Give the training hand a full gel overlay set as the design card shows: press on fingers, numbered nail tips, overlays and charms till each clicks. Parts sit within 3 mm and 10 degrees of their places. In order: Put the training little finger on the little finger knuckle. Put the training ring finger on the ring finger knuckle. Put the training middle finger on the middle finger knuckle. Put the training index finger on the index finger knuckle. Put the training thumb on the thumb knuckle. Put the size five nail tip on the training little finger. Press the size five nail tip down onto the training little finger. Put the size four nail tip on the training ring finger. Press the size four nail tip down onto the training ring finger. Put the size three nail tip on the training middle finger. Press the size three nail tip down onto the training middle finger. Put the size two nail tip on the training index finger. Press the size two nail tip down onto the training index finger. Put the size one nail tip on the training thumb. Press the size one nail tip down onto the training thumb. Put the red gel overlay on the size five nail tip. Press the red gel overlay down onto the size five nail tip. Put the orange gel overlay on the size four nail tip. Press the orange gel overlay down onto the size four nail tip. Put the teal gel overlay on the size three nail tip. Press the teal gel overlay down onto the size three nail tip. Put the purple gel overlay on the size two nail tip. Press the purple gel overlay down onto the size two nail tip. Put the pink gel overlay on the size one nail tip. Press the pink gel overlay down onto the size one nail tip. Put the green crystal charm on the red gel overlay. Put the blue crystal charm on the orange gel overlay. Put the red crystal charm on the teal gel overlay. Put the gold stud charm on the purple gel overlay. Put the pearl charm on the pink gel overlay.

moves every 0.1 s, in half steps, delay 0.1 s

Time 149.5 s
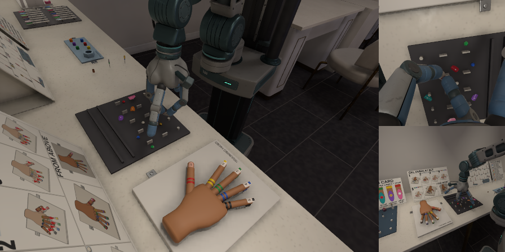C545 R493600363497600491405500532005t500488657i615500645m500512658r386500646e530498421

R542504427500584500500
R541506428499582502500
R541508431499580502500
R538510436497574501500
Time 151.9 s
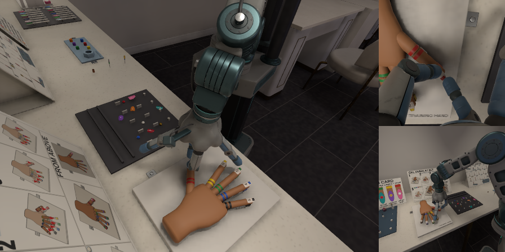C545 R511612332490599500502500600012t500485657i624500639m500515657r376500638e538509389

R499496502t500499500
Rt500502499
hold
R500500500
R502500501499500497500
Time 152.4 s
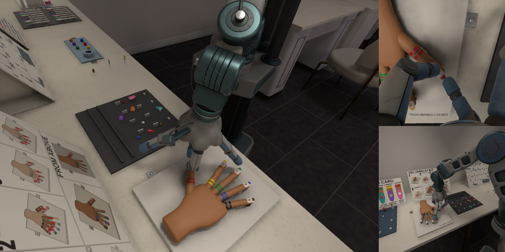C545 R511612332490599500502500600013t500484657i624500639m500515657r376500638e538508389

R502500511501500488500
R501500520499500480500
R498500518499500483500
R500504507
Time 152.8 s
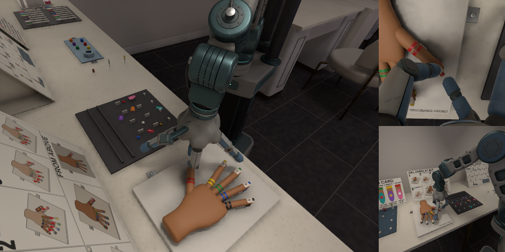C545 R511612334497600500502500600012t500484657i624500639m500515657r376500638e535508391

R502510501
R500514500
R501518503
R501522503t500499501
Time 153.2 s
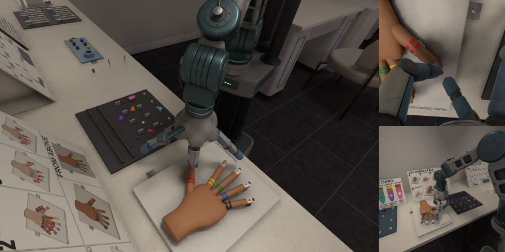C545 R511613335500600500502500600011t500485657i624500639m500515657r376500638e534508391

R499522504t500498502
hold
Rt500496503
Rt500495504
Rt500494504
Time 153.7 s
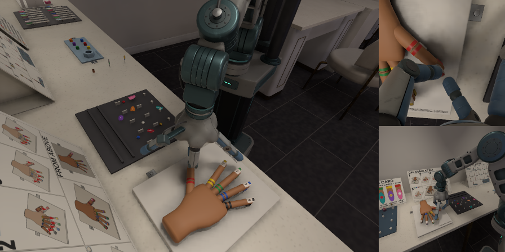C545 R511613334500600498502502600009t500487655i624500639m500515657r376500638e534508391

R499506509t500493504
R498480511506498499500
R489464517504484501500t500494503
R475462527502464501500t500499500
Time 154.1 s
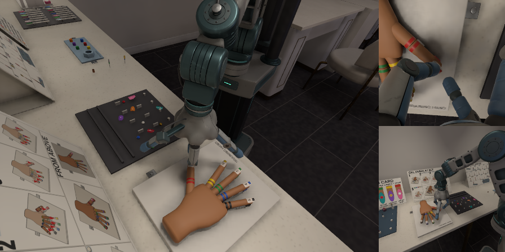C545 R511611335500600500500500600015t500481659i624500639m500515657r376500638e534507392

R461474541500446500500t500503498
R448482549500434500500
R443488556500426500500
R442494558502424501500
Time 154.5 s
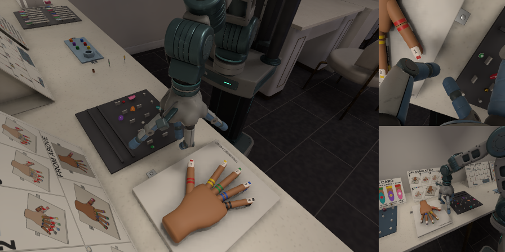C545 R502605344500600499460501592013t500483658i624500639m500515657r376500638e531504399

R442500558502424501500
R442504558501424498500
R447506554501428498500
R451510549500434500500
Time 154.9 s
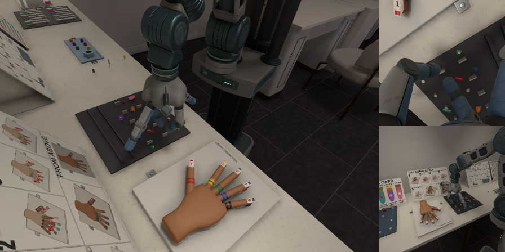C545 R490605356500600500418501557013t500484658i624500639m500515657r376500638e525501407

R459514540500444500500
R465516534502454501500
R475518527502466501500
R483520518500478500500
